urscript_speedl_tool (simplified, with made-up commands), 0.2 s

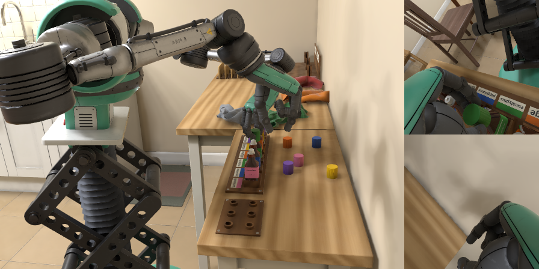R 133 271 737, 0 100 1, 100 0 10, 11, tips 15 29 124, 15 65 126, 6 44 74, -10 40 66, -21 39 60. L 128 416 1087, -1 100 0, 75 0 66, 23, tips 15 -27 125, 24 -65 125, 6 -64 126, -10 -42 59, -21 -41 54. Camera 524, -2 35 93, 100 7 0

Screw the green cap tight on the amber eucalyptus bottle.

right: speedl(in_tool([0.000, 0.000, 0.000, 0.00, 0.00, 0.00]), a=5)
right: rq_move(228)
right: set_thumb([0.000, 0.000, 0.000])
right: set_index([0.000, 0.000, 0.000])
right: set_middle([0.000, 0.000, 0.000])
right: set_ring([0.000, 0.000, 0.000])
right: set_little([0.000, 0.000, 0.000])
left: speedl(in_tool([-0.001, -0.001, -0.001, 0.00, 0.00, 0.42]), a=5)
left: rq_move(233)
left: set_thumb([0.001, 0.006, 0.000])
left: set_index([0.000, 0.000, 0.000])
left: set_middle([0.000, 0.000, 0.000])
left: set_ring([0.001, 0.004, 0.009])
left: set_little([-0.001, 0.003, 0.005])
